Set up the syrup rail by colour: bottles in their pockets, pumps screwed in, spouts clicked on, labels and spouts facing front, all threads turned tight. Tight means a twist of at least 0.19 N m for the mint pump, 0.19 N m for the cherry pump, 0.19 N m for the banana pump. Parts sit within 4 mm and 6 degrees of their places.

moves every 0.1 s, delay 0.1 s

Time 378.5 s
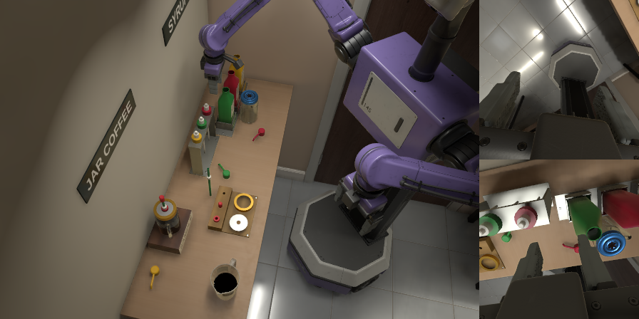C554 R484751508500600501521499598046e552650532 L577717368500600500453500588094e657659345

R480527473
R490539487
R496543496e481522495
R500539500
R501530501
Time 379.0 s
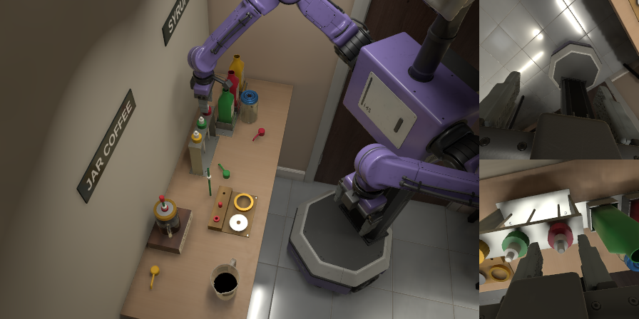C554 R477765499500600501521499598046e540658522 L577717368500600500453500588094e658659345

R500516500
hold
hold
R501500500
hold
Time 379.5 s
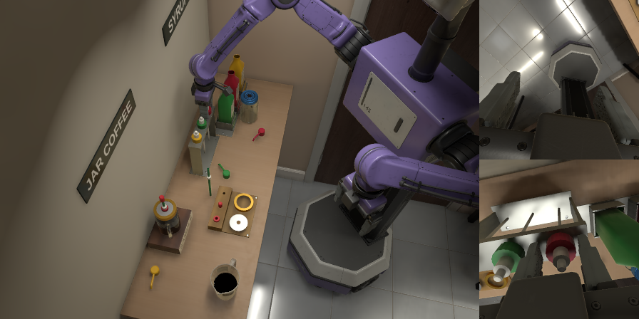C554 R477770499500600501521499598046e538662522 L577717368500600500453500588094e658659345

R500500500500500500460
R500500500500500500460
R500500500500500500460
R500500500500500500490
R500500500500500500490
R500500500500500500490
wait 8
R500489500499498500500
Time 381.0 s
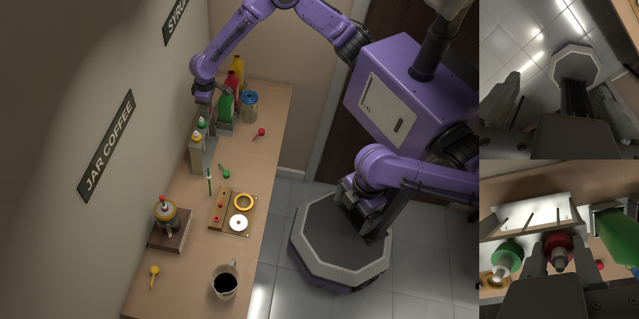C554 R477770499500600501521499598035e538662522 L577717368500600500453500588094e657659345

R500476500499497500500
R499458500500494500500
R500445500500491500500
R500434500500487500500
R501429500500485500500e523480515
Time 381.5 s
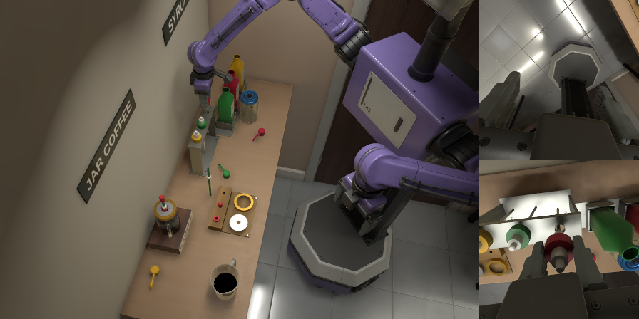C554 R477755499499600500512500599035e542657524 L577717368500600500453500588094e657659345

R500427500500485499500e522483513
R500427502501485499500e519486511
R502431510501485499500
R505438520500484500500
R511450537500484500500
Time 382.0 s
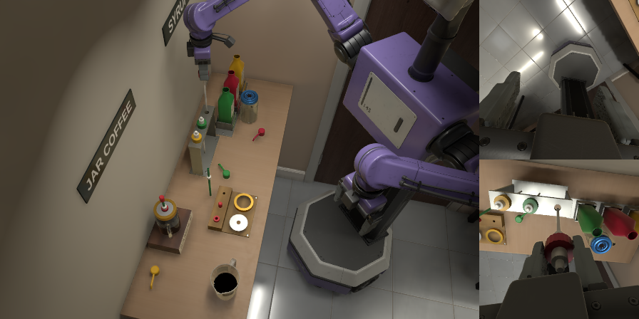C554 R477723501500600500489500599035e552648530 L577717368500600500453500588094e657659345

R516463549500485499500e526494527
R517480549501487499500e528481496
R516493541501490499500e526474472
R514499533501493500500e522474460
R514501528501493500500e516483467
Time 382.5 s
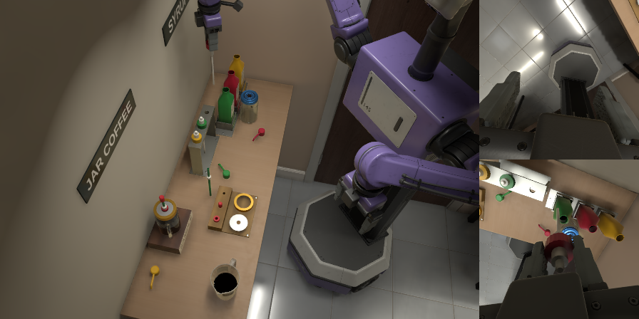C554 R484711520500600500468500595035e564642534 L577717369500600500453500588094e657659345

R518504536500491500500e515487471
R525509549500488500500e514489474
R529512555500487500500e513491480
R528513551500487500500e509495488
R521514537501490500500e502498492
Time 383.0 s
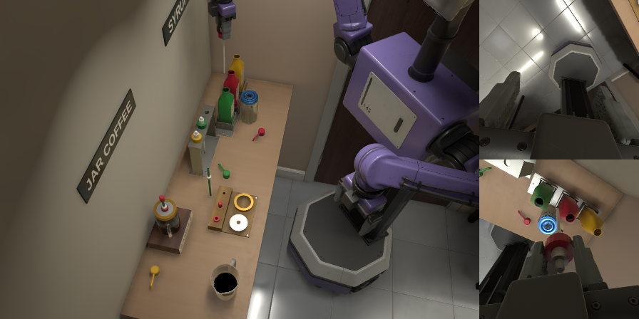C554 R494714539500600499454500589035e572635521 L577717369500600500453500588094e657659345

R513515522501493499500e497500492
R506513510501496499500e495501492
Re496501495
R501503501500499500500
hold
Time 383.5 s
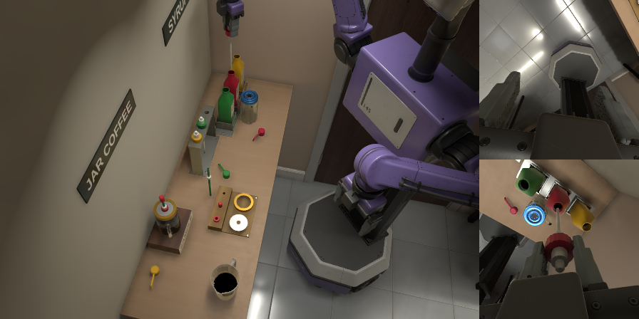C554 R498719547500600500446500584035e571635518 L577717368500600500453500588094e657659345

hold
R500501500500498500500
R499507500500491500500e495502495
R499517501500482500500e490504491
R500534501500470500500e482507487
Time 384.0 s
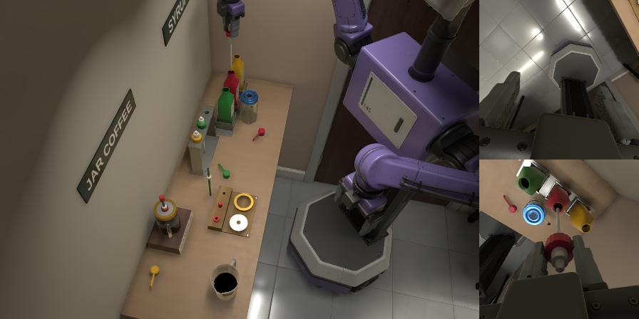C554 R498721548500600500440500580035e571635518 L577717368500600500453500588094e657659345

R500549500500460500500e476510490
R500560500500454500500e474513502
R500565500500452501500
R500565500500451501500
R501560500500453501500
